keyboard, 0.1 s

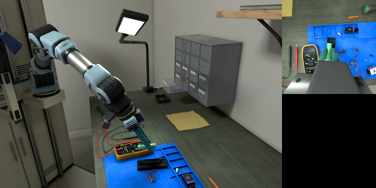R 8 446 626, 46 89 4, 8 0 -100, 16. Camera 541, -1 37 93, 100 4 0

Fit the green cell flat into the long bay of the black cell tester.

> d2 f4 l1 x16
